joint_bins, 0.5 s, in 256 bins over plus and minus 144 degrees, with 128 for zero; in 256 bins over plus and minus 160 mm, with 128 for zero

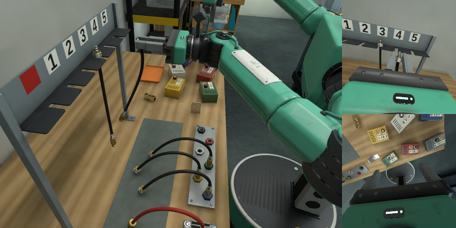R joints 118 25 -94 90 -65 98 -114, 571 -74 1115, 0 0 -100, 0 -100 0, 110. L joints 128 71 -115 123 16 -62 87, 651 400 1200, 98 22 1, 22 -98 0, 18. Torso joints 535. Camera 379 922 1450, 25 -72 -64, -93 -35 4

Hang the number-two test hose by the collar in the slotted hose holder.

128 128 128 128 128 128 128 255 130 137 126 122 127 142 122 0 128
